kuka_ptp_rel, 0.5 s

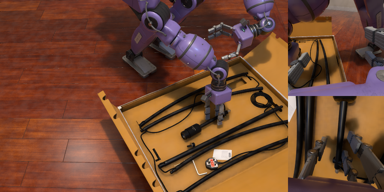R joints 57 7 -11 51 -13 -55 -40, 564 -113 62, 20 -17 -97, -92 30 -24, 46. L joints 51 40 -36 64 -59 82 -112, 387 56 269, -42 -89 -19, -90 37 25, 128. Torso joints 85. Camera 1000 -827 1184, -52 38 -76, 66 75 -8

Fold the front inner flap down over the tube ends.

R: PTP_REL {A1 -10.46, A2 2.26, A3 1.51, A4 26.98, A5 2.02, A6 -15.53, A7 -6.96}
L: PTP_REL {A1 0.05, A2 -0.06, A3 -0.02, A4 -0.18, A5 0.00, A6 0.05, A7 -0.07}
